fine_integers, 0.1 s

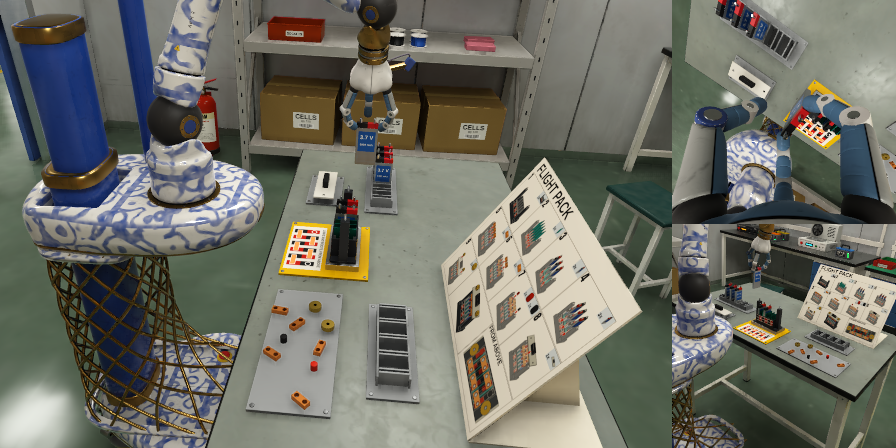R 464 72 259, 0 26 -96, 0 -96 -26, 48, tips 0 -31 147, 29 16 147, -29 16 147. Base. Camera 439 -1007 658, -3 85 -53, 100 6 4
46388,7165,25881,-28736,-32,-52,4823,0,-3062,14658,2900,1579,14683,-2880,1551,14663,0,0,0

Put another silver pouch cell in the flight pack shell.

45099,1640,25157,-28811,-37,5,3362,0,-3085,14664,1302,1277,14283,-1475,1440,14263,3,12,-1
